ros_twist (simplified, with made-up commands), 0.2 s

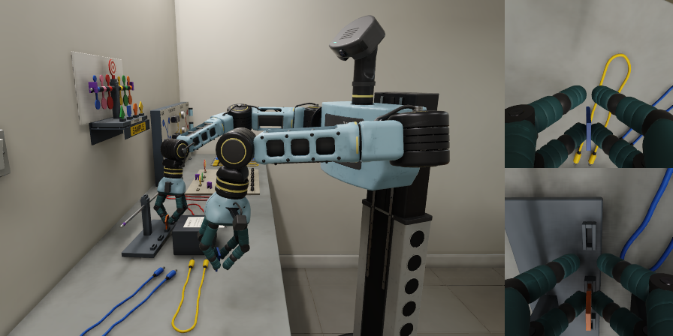R 614 -195 48, 15 10 -98, -90 43 -9, 13, tips 19 -15 131, 19 14 131, -19 7 130, -19 -7 130. L 572 277 140, 15 -8 -98, 99 -5 16, 4, tips 19 10 131, 19 -10 131, -19 -7 130, -19 7 130. Base. Camera 724 877 470, -33 -91 -24, -94 34 0

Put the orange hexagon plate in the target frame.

right_twist: {linear: {x: 0.009, y: 0.011, z: -0.001}, angular: {x: -0.17, y: 0.16, z: 0.00}}
right_gripper: {position: 0.013}
right_thumb: {thumb_x: 0.000, thumb_y: 0.000, thumb_z: 0.000}
right_index: {index_x: 0.000, index_y: 0.000, index_z: 0.000}
right_middle: {middle_x: 0.000, middle_y: 0.000, middle_z: 0.000}
right_ring: {ring_x: 0.000, ring_y: 0.000, ring_z: 0.000}
left_twist: {linear: {x: 0.000, y: 0.002, z: -0.001}, angular: {x: 0.00, y: 0.00, z: 0.00}}
left_gripper: {position: 0.003}
left_thumb: {thumb_x: 0.000, thumb_y: 0.000, thumb_z: 0.000}
left_index: {index_x: 0.000, index_y: 0.000, index_z: 0.000}
left_middle: {middle_x: 0.000, middle_y: 0.000, middle_z: 0.000}
left_ring: {ring_x: 0.000, ring_y: 0.000, ring_z: 0.000}
cmd_vel: {linear: {x: 0.000, y: 0.000}, angular: {z: 0.00}}
